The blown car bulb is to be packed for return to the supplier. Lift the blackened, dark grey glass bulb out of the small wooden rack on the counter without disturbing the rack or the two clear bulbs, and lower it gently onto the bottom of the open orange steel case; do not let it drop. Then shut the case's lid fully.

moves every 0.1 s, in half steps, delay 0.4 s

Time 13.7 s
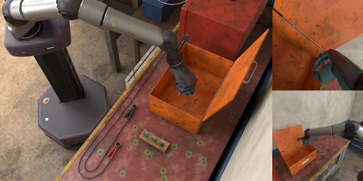C558 R538742397484599495580510441017t515529624i524562626m506562625r490543556l479542551e440657432

R508592524t501511497
R504578513
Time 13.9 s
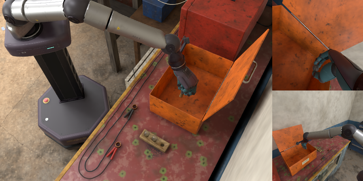C558 R539748399483598494581511443017t515529624i524562626m506562625r490543556l479542551e442660433

R501568507
R500554504
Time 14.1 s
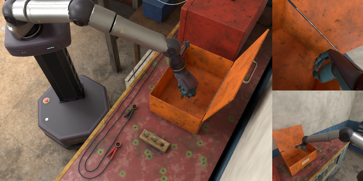C558 R541759403483598495581511442017t515529624i524562626m506562625r490543556l479542551e446668435

R501540507
R504526509
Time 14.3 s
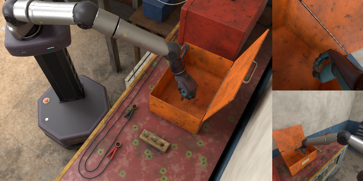C558 R542764404483598495581511442017t515529624i524562626m506562625r490543556l479542551e447671436

R506516510
R506512510
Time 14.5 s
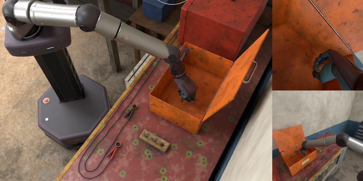C558 R542770404483598495581511442017t515529624i524562626m506562625r490543556l479542551e448675436

R506510510
R505512512
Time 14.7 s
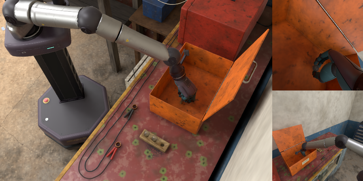C558 R542773405484598495581510442017t515529624i524562626m506562625r490543556l479542551e448678437

R504512511
R504514509
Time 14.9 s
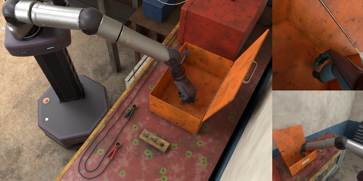C558 R543774405484599495581510442017t515529624i524562626m506562625r490543556l479542551e449680437

R503514508
R503514508
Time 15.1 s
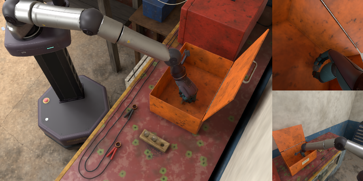C558 R544775406484599495581510442017t515529624i524562626m506561625r490543556l479542551e449681438

R503514508
R502510505
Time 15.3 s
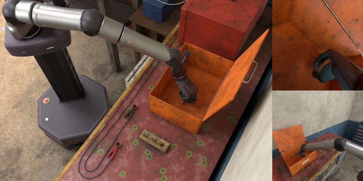C558 R544776407484598495581510442017t515529624i524562626m506561625r490543556l479542551e450683438

R500508504
Rt499512497m500498500
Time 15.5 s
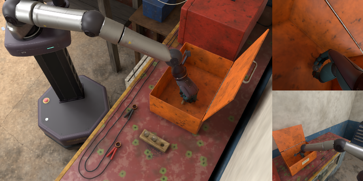C558 R545778407483598495581510442018t515529624i524562626m506561625r490543556l479542551e450685439

hold
hold
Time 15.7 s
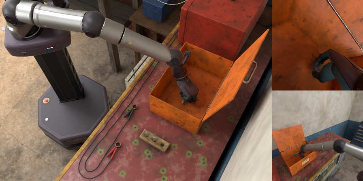C558 R545779408483598495581510442018t516529624i524562626m506561625r490543556l479542551e450687440

R497502501
R497504501t500509498i499495498
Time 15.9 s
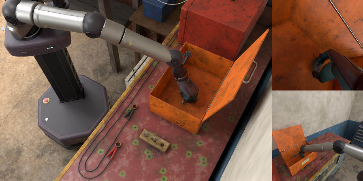C558 R546779408483598495581510442018t516529624i524562626m506561624r490543556l479542551e450687440

Rt500503500i500498500m500499500
Rt500499500i500501500m500501500
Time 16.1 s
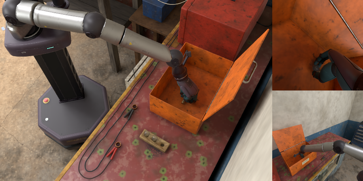C558 R546779408483598495581510442018t515529624i524562626m506562625r490543556l479542551e450688440

Rt501497500i500504501m500503500
Rt501496500i500506500m500505500
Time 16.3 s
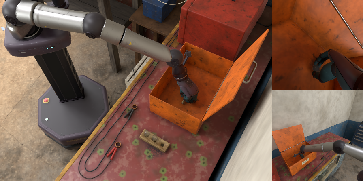C558 R546779408483598495581510442018t515529624i524562626m506562625r490543556l479542551e450688440

Rt500494499i500512500m500508500r500500503l500498504
Rt500496500i500513500r500499504l500499503
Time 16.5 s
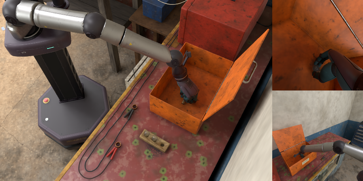C558 R546780408484598495581510442019t515527625i524562626m506562625r490543556l479542551e450688440

Rt500499500i500511500r500498507l500498506
R496496503t500499500i501510500m501503500
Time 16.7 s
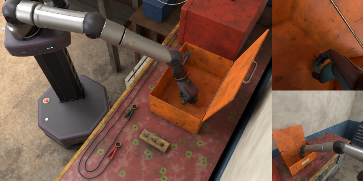C558 R546780408484599495581510442024t515525625i523563625m506565625r490543556l479542551e450688440

R496478503r500500503l500500503
R496456503t500497500i501508501m500503500r500500502l500500502
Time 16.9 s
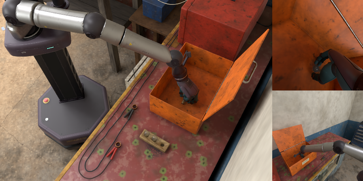C558 R546780408484599495581510442031t515522624i523567625m506569625r490543558l478540553e450688440

R497434501i500502501r500500502e495454493
R497422501t500496500m500504500e491448491
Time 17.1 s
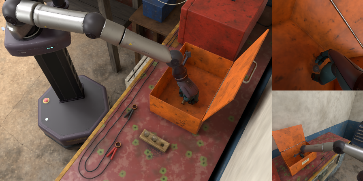C558 R546780408484599495581510442035t515521625i523572624m506571625r490541562l478539556e450688440

R496424500i500497500r500499501l501500501
R496432500t500495500i500501500m500505500
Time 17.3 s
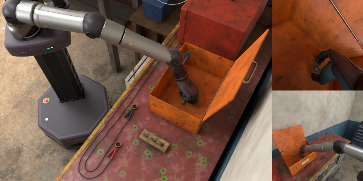C558 R546779408484599495581510442040t515521624i524578625m506573625r490541564l478540558e450688440

R496442500m500504500
R497452501t500495500i500504500m500505500
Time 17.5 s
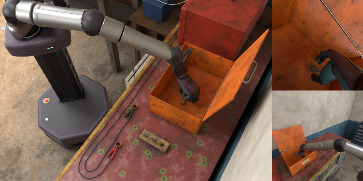C558 R546774408484599495581510442043t515519624i524580626m506574625r490541565l478539559e450684440

R498456499t500496500i500503500m500504500
R496462500t500495500i500505500m500505500
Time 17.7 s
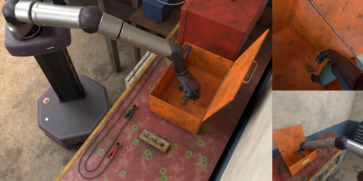C558 R546768408484599495581510442046t515517624i524578626m506577625r490540566l479539559e449679439

R496462498498500499500t500496500m500504500
R496464498t500495500i500505500m500505500
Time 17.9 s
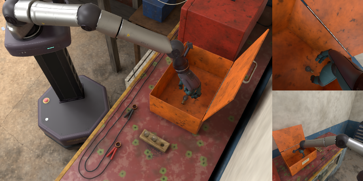C558 R546763408484599495581510442051t515514624i524580626m506580625r490540566l479539560e449676438

R497458496497500496500t500496500i500504500m500504500
R499450493496500491500t500494500i500505500m500505500
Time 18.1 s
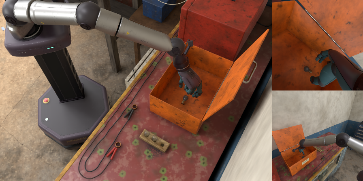C558 R546760408484599495581510442056t515511624i524583626m506583625r490540566l479539560e448674438

R501436489492500485500i500504500
R503422481488498479500t500495500i500504500m500504500
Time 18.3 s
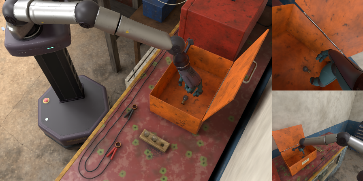C558 R545758407484599495581510442062t515508625i524586626m506586625r490540566l479539560e448672438

R505406476486498470500m500503500
R506394470482496464500t500497500i500503500m500503500
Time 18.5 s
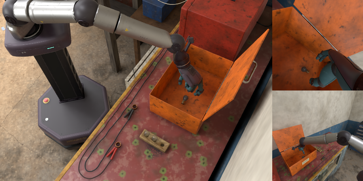C558 R546755407485599494581509442068t515506625i524588626m506589625r490540566l479539560e447670438

R508388466480496459500
R511390465477496457500e476428539
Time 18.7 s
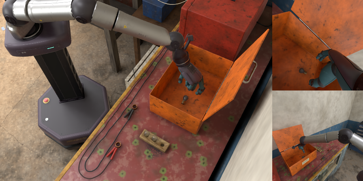C558 R546748406490599491581503442075t515502625i524592626m506592625r490540566l479539560e445663438

R511394465478498455500
R511402465477498457500
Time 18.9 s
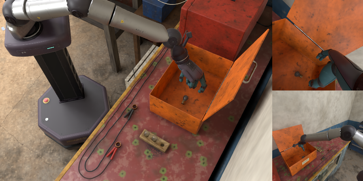C558 R547743404497599488582496442078t515500625i524593626m506593625r490540566l479539560e444660439

R507418472480498463500
R506436479486498470500
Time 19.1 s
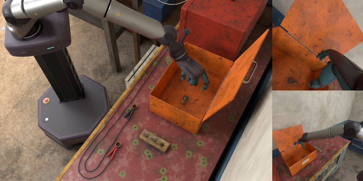C558 R548734400508598482581483444081t515499625i524595626m506594625r490540566l479539560e442652441

R504450484489498477500
R501462480492498480500
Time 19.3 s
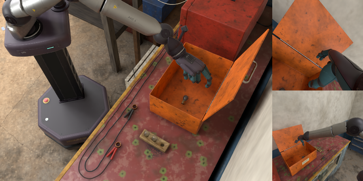C558 R550726397520595476578470446081t515499625i524595626m506595625r490540566l479539560e440647444

R501460480491500482500
R503454481489500481500
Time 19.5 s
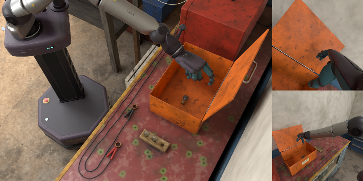C558 R551719395529591471575459448081t515499625i524595626m506595625r490540566l479539560e440644451

R506444483487498478500
R509440482486498475500
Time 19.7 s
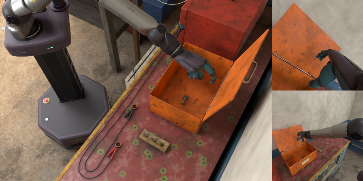C558 R552716393535588469573454450081t515499625i524595626m506595625r490540566l479539560e441644458

R512430477484496470500
R515416465480496463500
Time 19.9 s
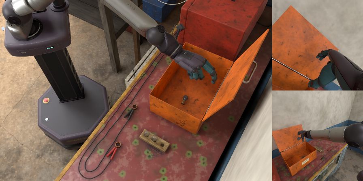C558 R553712391540586467570448451081t515499625i524595626m506595625r490540566l479539560e445651470

R521408450480496461500
R530406437478496460500
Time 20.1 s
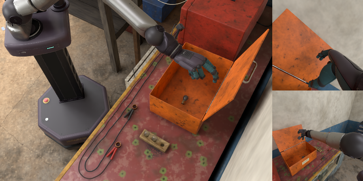C558 R553710389544583465568444453081t515499625i524595626m506595625r490540566l479539560e447655474

R536424424484494470500e522588417
R540458412493494487500e510530386
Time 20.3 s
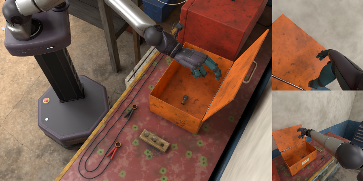C558 R554704387550578462564437455081t515499625i524595626m506595625r490540566l479539560e450664480

R538484412502496501500e500482370
R531498421504498509500e492456373
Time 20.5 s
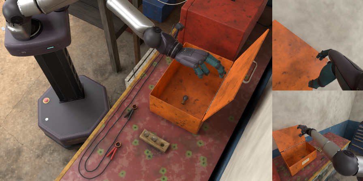C558 R557697384558570459557429460081t515499625i524595626m506595625r490540566l479539560e452673482

R520496443505498507500e486456399
hold
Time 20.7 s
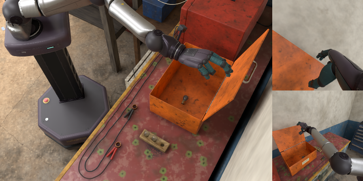C558 R561690376565563457552422465081t515499625i524595626m506595625r490540566l479539560e454682473

hold
hold
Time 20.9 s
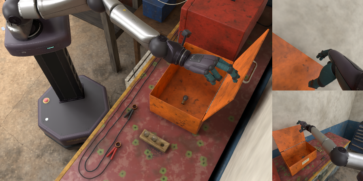C558 R564690371564564459553423464081t515499625i524595626m506595625r490540566l479539560e454681468

hold
hold
